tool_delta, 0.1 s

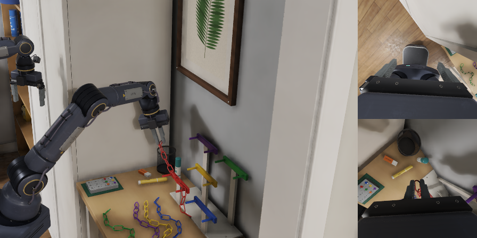R -48 878 1773, 28 96 1, 95 -28 -11, 14. L -571 738 1816, 0 100 0, 95 0 -33, 110. Camera 1873, 1 40 91, 100 -3 0

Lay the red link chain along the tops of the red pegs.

R512475546504494490486 L500500500500500500500
